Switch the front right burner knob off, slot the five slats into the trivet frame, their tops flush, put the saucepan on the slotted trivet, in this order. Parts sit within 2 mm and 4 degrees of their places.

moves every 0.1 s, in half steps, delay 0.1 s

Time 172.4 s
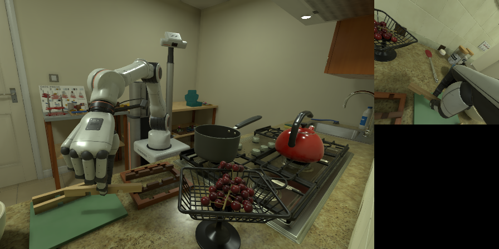C516 R449578352501600500508500400000t521552676i523580678m509564590r485560580l469559572e451502485

R519498538501536503500
R522498537501538503500
R521498539502538501500
R519498538502536501500
R519498538502536501500
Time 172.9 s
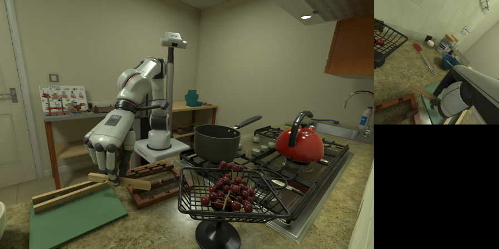C516 R455578363501600500469500405000t521552676i523580678m509564590r485560580l469559572e458496498

R520498536502536501500
R520500536504538502500
R519500538504538502500
R517500537504536502500
R519500538504538502500
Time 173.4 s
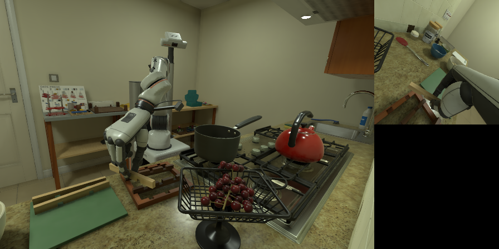C516 R459578372501600499440500420000t521552676i523580678m509564590r485560580l469559572e461494502

R519500538504538502500
R517504537502536501500
R516512535503534499500
R515522528504528500500
R507532516504516502500
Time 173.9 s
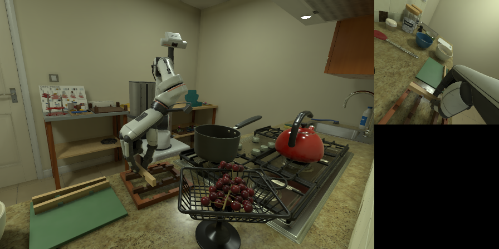C516 R464580382501600499417500444000t521552676i523580678m509564590r485560580l469559572e464494503

R501528507504506502500
R500514504
hold
R499498502501500498500
hold
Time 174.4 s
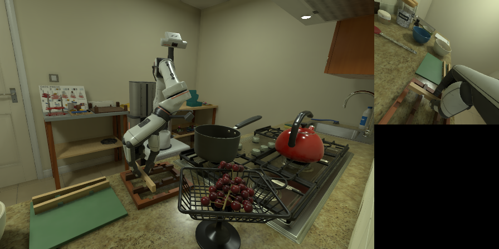C516 R465584383501600501414501448000t521552676i523580678m509564590r485560580l469559572e465495501

hold
hold
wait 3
R497496503497502503500
R495496502493502506500
R497496503493502506500
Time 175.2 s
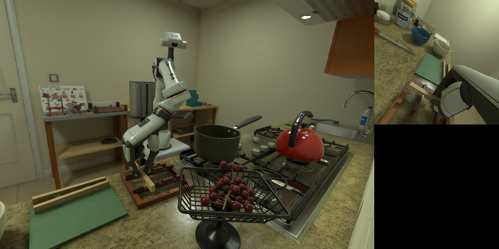C516 R464584383499600498414498449000t521552676i523580678m509564590r485560580l469559572e465495501

R496498505494502504500
R497500503
R499504502
R499510502
R499516502
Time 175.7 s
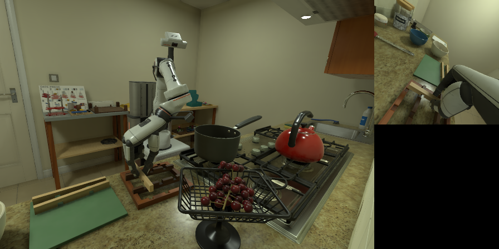C516 R463585383497600496414495450000t521552676i523580678m509564590r485560580l469559572e465495502

R499518502
R499514502
R499512502
R499514502
R498516504
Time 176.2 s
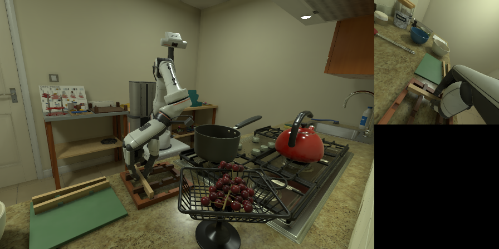C516 R463588383497600495414495450000t521552676i523579678m509564590r485560580l469559572e465495501

R498518506
R498518506502500501500
R498518506504500502500
R498520506506500502500
R498522506
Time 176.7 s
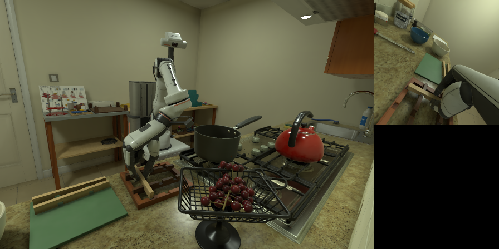C516 R463589383496600496414494449000t522552676i523579678m509564590r485560580l469559572e466495501

R498522504504500502500
R498518504
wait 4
R498516504
hold
hold
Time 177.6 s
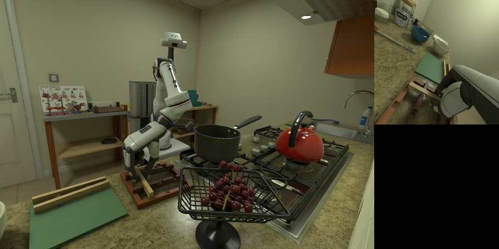C516 R463590383495600497414494449000t521552676i523579678m509564590r485560580l469559572e466495500

R498504504
R498492504
R498482504
R499474502
R501482503
hold
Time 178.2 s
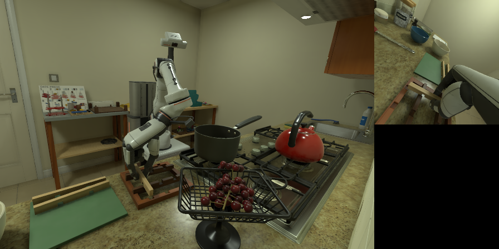C516 R463587383495600498414495449000t521552676i523579678m509564590r485560580l469559572e466495501

R499498502
hold
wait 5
R500498500495502496500
R500498500489502491500
R500496500487500490500
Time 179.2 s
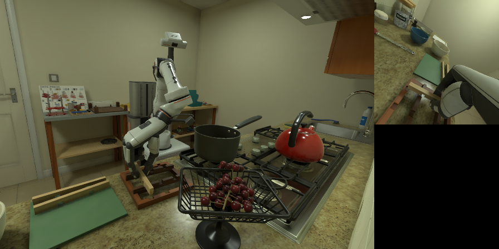C516 R463586383496600497414495450000t521552676i523579678m509564590r485560580l469559572e465495501

R500496500489500491500
R500500500493500495500
R499506502
R499510502
R499514502
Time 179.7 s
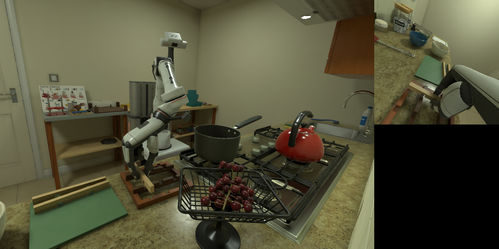C516 R464587382502599489413496450000t521552676i523579678m509564590r485560580l469559572e464494505

R499516502
R499514502
R499514502
R499512502
R499508502
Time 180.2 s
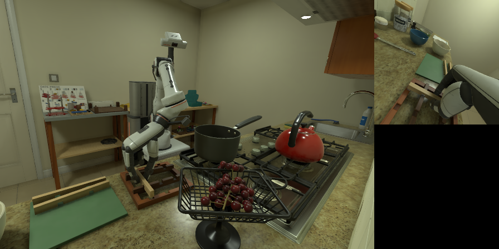C516 R464592382502599489413496450000t521552676i523579678m509564590r485560580l469559572e464494504

R498504504
R498502504
R498502504
R498504504502500501500
R499504502503500503500
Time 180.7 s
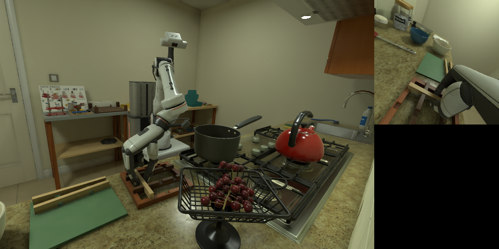C516 R463593383502599489413496450000t521552676i523579678m509564590r485560580l469559572e464494504

R500504500
R500504500502500501500
hold
hold
hold
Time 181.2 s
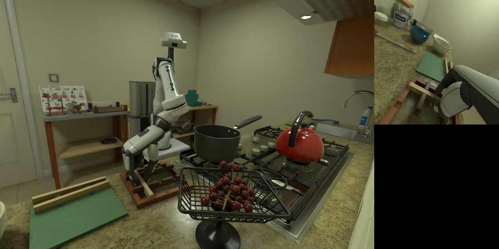C516 R463593383500600491413496450000t521550676i523580678m509564590r485560580l469559572e465495502

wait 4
R499502502t501509497i501491497
R499500502t499500500i500499500
Rt500499500i500501500
R499496502t500499500i500502500
R499480502t501498500i500502500
R497458501t500501500i500499500
R490440498500490500500t500500499i500500499
R481438494500480500500
R471458492499472502500t500499500i499503500m500499507r500499502l501498505
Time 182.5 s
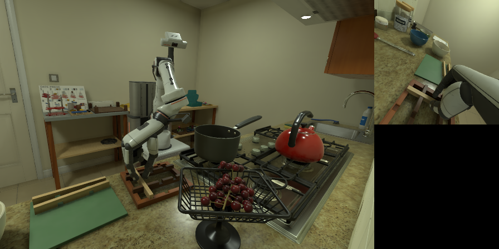C516 R463586382501600491415496448001t521549676i523580678m509564590r485560580l469559572e464493505

R464484492501466503500i499504501m500499506r501497509l500498504
R463498491501464503500m500496507r501499507l500497508
R461498489499462502500m499499508r501499504l500499505
R463496491499462502500m499500507r499500503l501500504
R461496490500462500500m499502505l501500502
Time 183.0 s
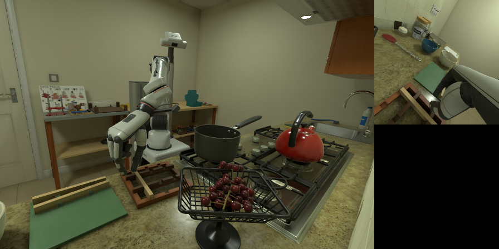C516 R454581380501600493435496424003t521548676i522584678m509560599r487558588l469556580e459492511

R463498491500464500500m500500503r499500503l501500502
R461498489499464502500m500500503r500500503l500500502
R461498490499462502500r500500503l500500502
R461498490499464502500
R461498490499464502500r500500502l501499501
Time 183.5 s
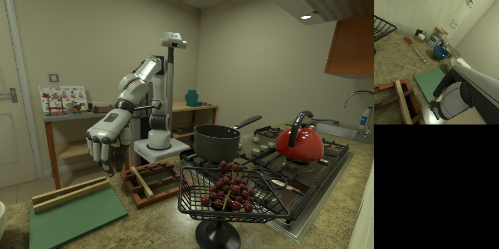C516 R444581377502600496467497406003t521548676i522584678m509561605r486558592l469556583e456492512

R463498489500464500500
R463498489502464501500
R463498489501464503500
R463498491499464502500
R463498491500464500500
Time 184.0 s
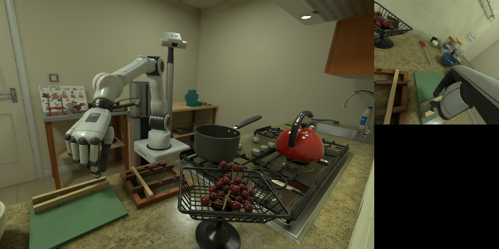C516 R433580373501600498505497400003t521548676i522584678m509562606r486557594l470555585e449494504

R463498489502462501500
R463500489502462501500
R464500492502462501500
R464500492501464503500
R465500490501464503500
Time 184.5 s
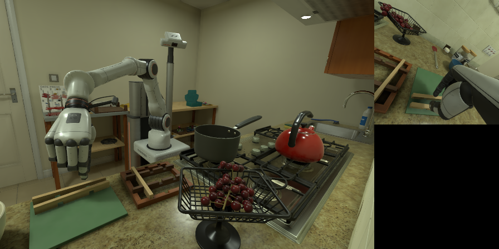C516 R424580371501600499537499407003t521548676i522584678m509562606r486557594l470555585e443499494

R469504492502468501500
R476514495502476501500
R487522499500486500500
R496516500500494500500
R499504502
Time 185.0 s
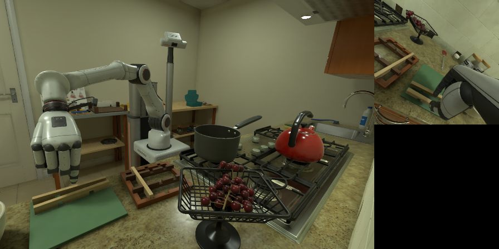C516 R416583368500600500559500420003t521548676i522584678m509562606r486557594l470555585e435506485

hold
hold
hold
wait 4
R500510500i500499500
R500522500t501504499i501495499m500500498r500500498l500500498
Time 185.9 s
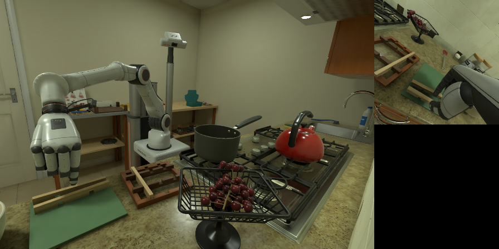C516 R416583368500600500560500420003t521548676i522584678m509562606r486557594l470555585e435506484

R500526500t500501500i500499500m500500499r500499500l501500500
R501520503t501505499i501496499m500500498r500500498l501500499
R501512503t500498501i499503501m500500501r500500501l500500501
Rl500500501
hold
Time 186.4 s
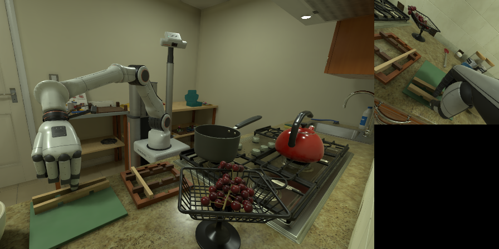C516 R416589368500600500560500420000t522551676i523583678m509562605r486557593l470555584e435507483

hold
R502498501t500497500i500502500
R503498499t500496500i500504500
R503498497
Rt500498500
R502496501
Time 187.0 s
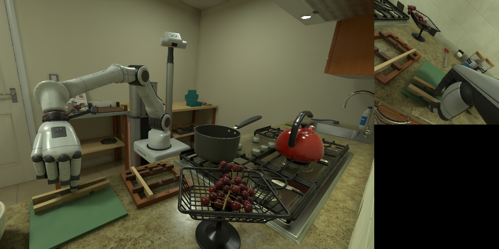C516 R416589367500600500560500420008t521545677i522587678m509562605r486557594l470555585e435507483

R502496501
R502494501
R501492503
R501488503
R501486503
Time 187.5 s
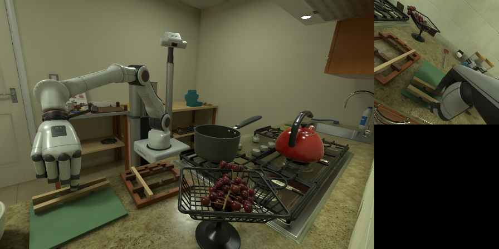C516 R416588367500600500560500420008t521545676i522587678m509562605r486557594l470555585e435507483

hold
hold
hold
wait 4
R498496506500502500500t500502500i500497500
R496494509t501506499i501494498m500500498r500500498l500500498
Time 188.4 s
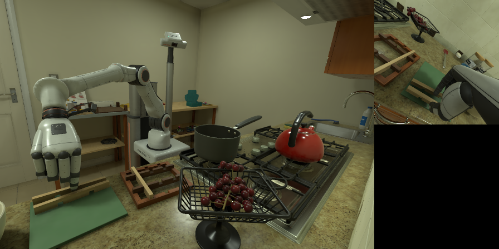C516 R417587367500600500560500420008t521545676i522587678m509562605r486557594l470555585e435507483

R497504507t500502500i500498500m499500500r500500499l501500500
R498516504i499501500m500500501r500500501
R499520502i499503501m500500501r500500501
R501516503
R504508502
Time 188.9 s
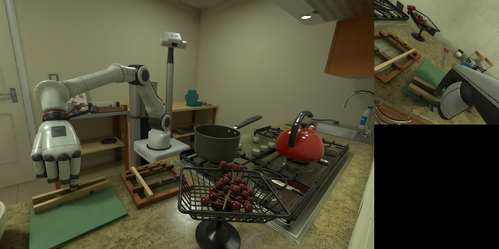C516 R416589368500600500559500419005t521547676i522585678m509562606r486557594l470555585e435507483

hold
hold
Rt500503500i500497500
Rt500505500i501495500
Rt500505500i501494500
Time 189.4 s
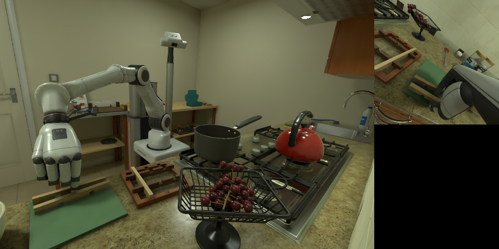C516 R416591368500600500559500419004t521548677i522585678m509562605r486557594l470555585e435507483

Rt500504500i501494500
Rt500503499i500496499
Rt501511496i501489496m500500496r500500497l500501497
Rt502518494i503483493m500499495r500500496l501500496
Rt502520493i503482492m500500495r500500496l501500496
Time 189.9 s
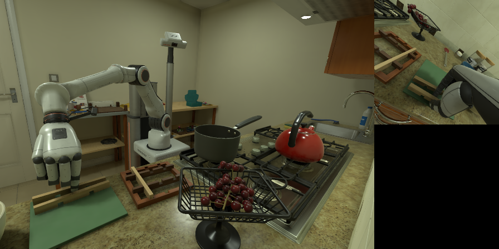C516 R416591368500600500559500419000t521551677i523580678m509562605r486557593l470555584e435507483

Ri504481493m500500495r500500496l501501496
Rt502520493i503482493m500500496r500500496l501501496
Ri503481493m500500496r500501496
Rt502519494m500500496r500501496l500501497
hold
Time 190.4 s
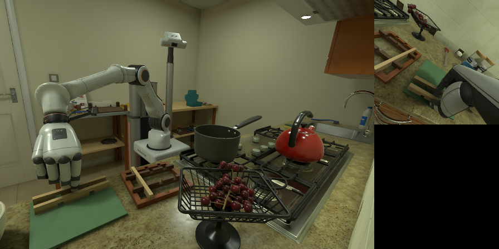C516 R416591368500600500559500419000t521553676i523580678m509562596r486557586l471557577e435507483

R499494502m500500496r499501496l500501497
R501476503m500500496l500501497
R503456503500502500500
R511436505500508500500m500501497r500502498l500501498
R522434509500516500500
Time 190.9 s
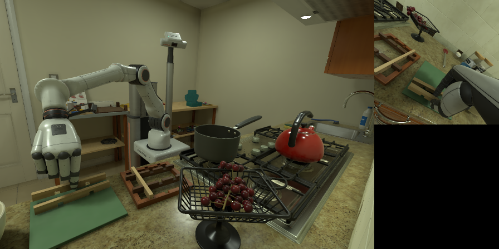C516 R416586368500600500559500419000t522553676i523580678m509562591r486558581l469558573e435506484

R535452514500526500500
R544484518500534500500m500501499r499502499
R549498518500538500500
R548498520499538502500
R548498520499538502500
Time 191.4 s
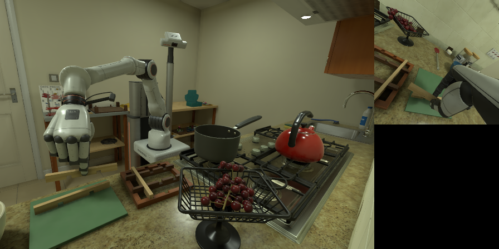C516 R425577371501600500536500407000t522553676i523580678m509564589r485561580l469559572e444498496

R548496520498536499500
R548496520498536499500
R550498520499538502500
R551498519500538500500
R551498519500536500500
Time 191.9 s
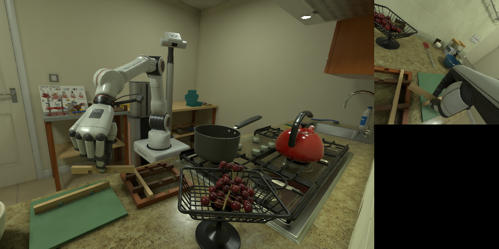C516 R438577376500600500500500400000t521553676i523580678m509564589r485561580l469559572e453492509

R549500518502536501500
R549500518502538501500
R549498518502538501500
R548498520500538500500
R548500520500538500500
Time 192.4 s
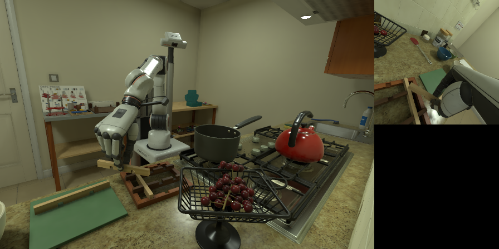C516 R451577381500600500465500406000t521553676i523580678m509564589r485561580l469559572e457491515

R548500520502538501500
R549500518503538499500
R547502517503538499500
R548502520503538499500
R548504520503538499500
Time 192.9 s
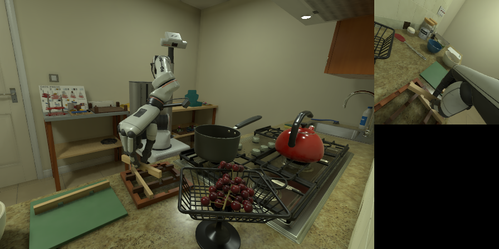C516 R465577386500600499431499427000t522553676i523580678m509564589r485561580l469559572e462492512

R546508519503538499500
R543518517504534500500
R527530513504522500500
R510534506503510499500
R501524503
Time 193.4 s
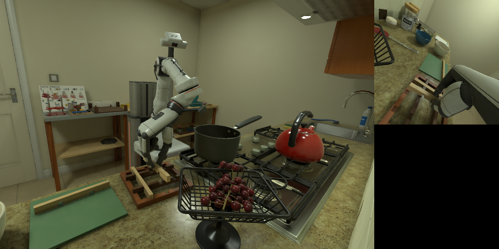C516 R475581390499600499414499448000t522553676i523580678m509564589r485561580l469559572e466493506

R501508503
hold
hold
hold
hold
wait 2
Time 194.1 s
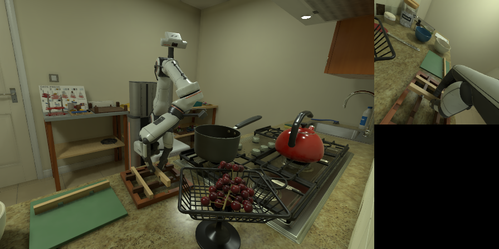C516 R475584390500600500414500450000t522553676i523580678m509564589r485561580l469559572e467494505

hold
hold
hold
R497498501
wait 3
R500498500501502503500
R500496500501502507500
R499496502501502507500
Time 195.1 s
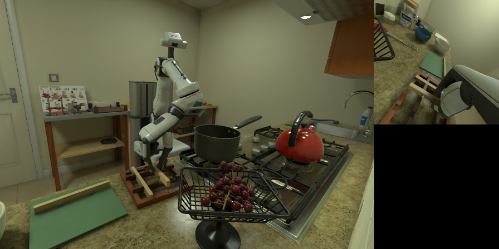C516 R475584390498600500413499450000t522553676i523580678m509564589r485561580l469559572e467494504

R499498502502502505500
hold
R500504500
R499510502
R499516502
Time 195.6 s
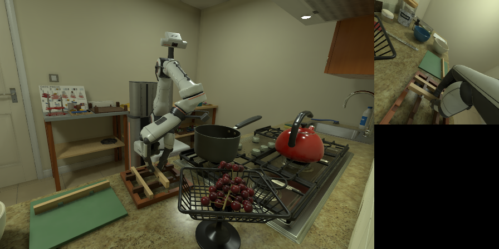C516 R475584390495600501413496451000t522553676i523580678m509564589r485561580l469559572e468495502

R499516502
R497514501
R497512501
R499512502
R499508502
